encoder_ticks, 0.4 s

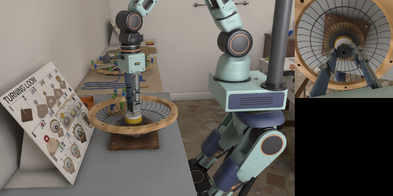R joints -4 22 24 113 -12 47 -172, 427 178 135, 1 0 -100, 45 -89 0, 38. Torso joints 334. Base. Camera 384 1102 487, -1 -94 -34, -100 2 -3
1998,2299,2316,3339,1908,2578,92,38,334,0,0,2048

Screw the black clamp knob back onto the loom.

2022,2308,2343,3344,1889,2570,108,27,334,0,0,2048
